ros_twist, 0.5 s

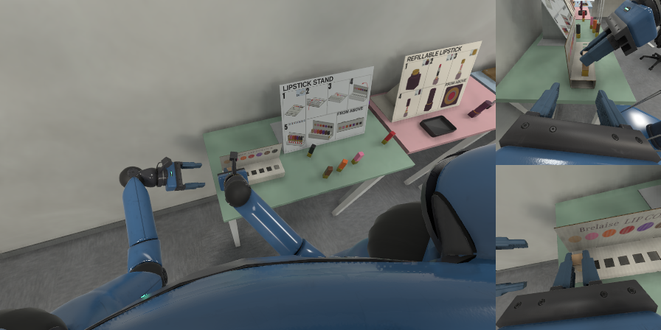R 491 -45 101, 73 1 -68, 2 -100 0, 18. L 504 70 97, 7 -89 -45, -98 1 -17, 69. Base. Camera 96 -17 797, 50 -13 -86, -24 -97 0

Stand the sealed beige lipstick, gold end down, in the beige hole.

right_twist: {linear: {x: -0.001, y: 0.001, z: -0.057}, angular: {x: 0.00, y: 0.00, z: 0.00}}
right_gripper: {position: 0.011}
left_twist: {linear: {x: 0.000, y: 0.000, z: 0.000}, angular: {x: 0.00, y: 0.00, z: 0.00}}
left_gripper: {position: 0.069}
cmd_vel: {linear: {x: 0.000, y: 0.000}, angular: {z: 0.000}}
